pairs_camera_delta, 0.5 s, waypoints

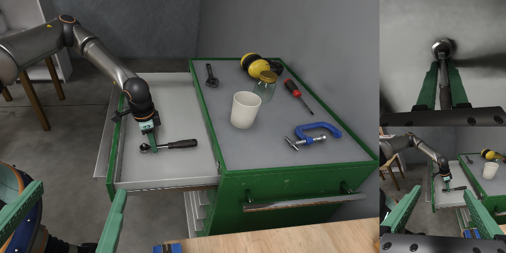R -123 78 250, -5 -42 91, 99 13 11, 80. L -120 67 771, 10 73 68, -24 -64 73, 17. Camera 1430, 6 -75 -65

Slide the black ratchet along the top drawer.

R: position x=+0 y=+0 z=+0 | L: position x=-8 y=+20 z=-24 rotation rx=+1.2 ry=-14.4 rz=-11.8 grip=-1
